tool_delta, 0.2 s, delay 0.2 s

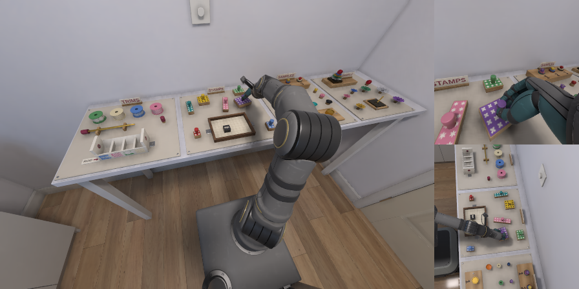R 134 423 632, -49 81 31, 54 0 84, 12, tips 12 28 104, 18 53 105, 3 52 105. Camera 476, 0 79 61, 100 0 0

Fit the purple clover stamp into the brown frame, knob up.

R491412465493498509488t501508498i500493498m500499500
